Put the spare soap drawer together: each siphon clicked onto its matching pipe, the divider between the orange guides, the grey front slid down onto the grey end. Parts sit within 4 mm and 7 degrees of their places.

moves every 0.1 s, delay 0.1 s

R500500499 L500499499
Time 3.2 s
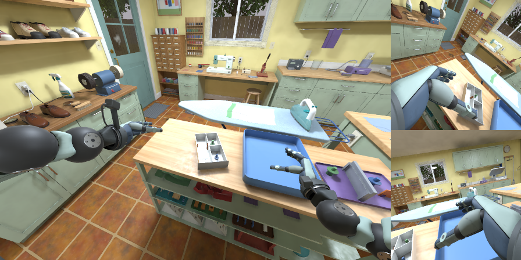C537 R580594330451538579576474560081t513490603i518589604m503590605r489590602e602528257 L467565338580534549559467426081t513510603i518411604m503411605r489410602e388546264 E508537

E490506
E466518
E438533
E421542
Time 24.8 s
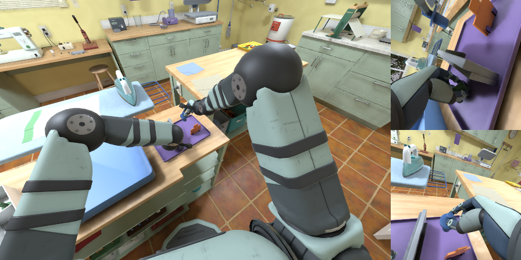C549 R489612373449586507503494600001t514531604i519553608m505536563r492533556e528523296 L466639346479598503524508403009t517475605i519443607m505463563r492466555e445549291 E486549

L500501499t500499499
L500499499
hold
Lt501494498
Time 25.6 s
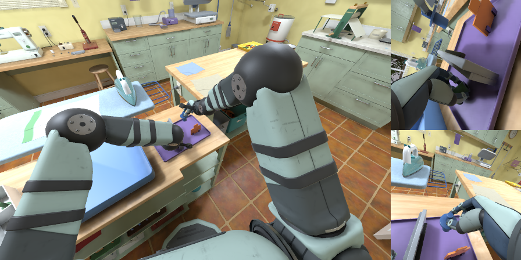C549 R489612373449586507503494600001t514531604i519553608m505536563r492533556e528523296 L466639346479598503524508403010t517478605i519446607m505463563r492466555e445549291 E486549

Lt500502500i500502500
Lt500503500
Lt500503500i500501500
Li500500499
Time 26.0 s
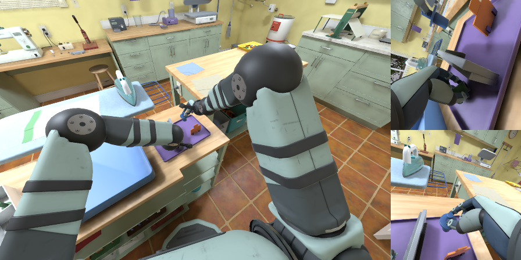C549 R489612373449586507503494600001t514531604i519553608m505536563r492533556e528523296 L466639346479598503524508403012t516479605i519444607m505463563r492466555e445549291 E486549

Lt500502499
Lt500504499i500495499
Lt498507499i497491499
Lt497506500
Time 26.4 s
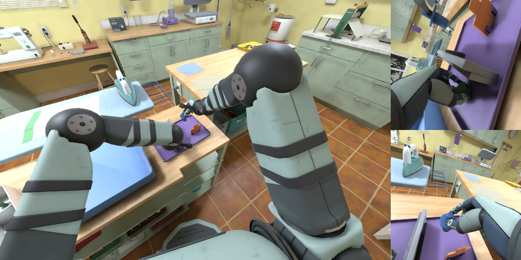C549 R489612373449586507503494600001t514531604i519553608m505536563r492533556e528523296 L466639346479598503524508403015t516481605i519444606m505463563r492466555e445549291 E486549

Lt497503500i495495499
Lt498500500
Lt499498500i497500500
hold
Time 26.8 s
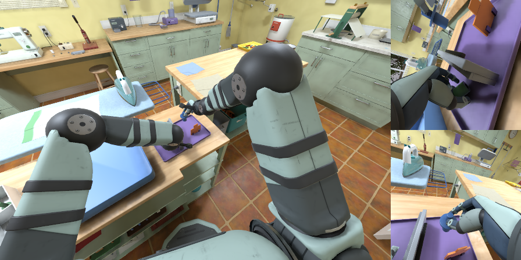C549 R489612373449586507503494600001t514531604i519553608m505536563r492533556e528523296 L466639346479598503524508403024t513487604i514436605m505463563r492466555e445549291 E486549

hold
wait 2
L500497499500500499500
L499495499501500498500
L499492498501500495500
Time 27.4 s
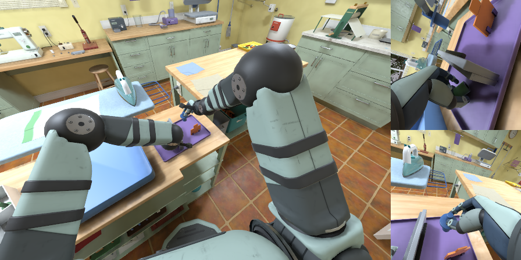C549 R489612373449586507503494600001t514531604i519553608m505536563r492533556e528523296 L467638346480598503524508403023t513485605i513436606m505463563r492466555e444548291 E486549

L498489498502501493500
L497486499502501490500
L496483499503501487500
L494485498503501485500
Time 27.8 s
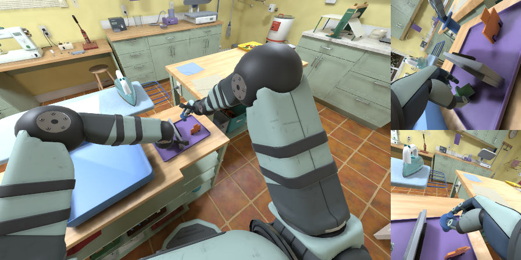C549 R489612373449586507503494600001t514531604i519553608m505536563r492533556e528523296 L466634346492600506524507403023t513485605i513436606m505463563r492466555e437545289 E486549

L493490497504501484500
L493496497504501483500
L492499497503501482500
L490500497503502482500
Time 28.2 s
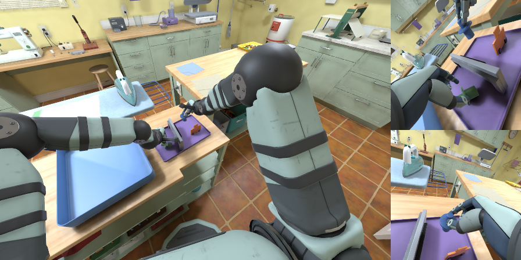C549 R489612373449586507503494600001t514531604i519553608m505536563r492533556e528523296 L464630346516598511525507403023t513485605i513436606m505463563r492466555e421544283 E486549

L490500497504502482500
L490501496504501483500
L491501496504501483500
L492501497504501484500e470526481
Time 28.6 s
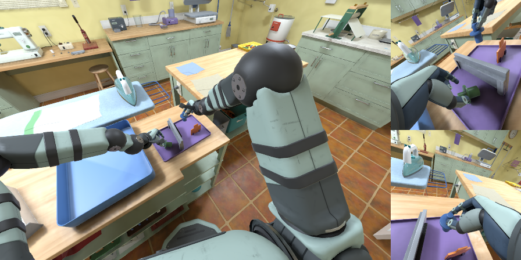C549 R489612373449586507503494600001t514531604i519553608m505536563r492533556e528523296 L461631345541590516524506403023t513485605i513436606m505463563r492466555e404551275 E486549

L493501497503501486500
L494501497503501489500
L496501498502501492500
L498500499501501495500
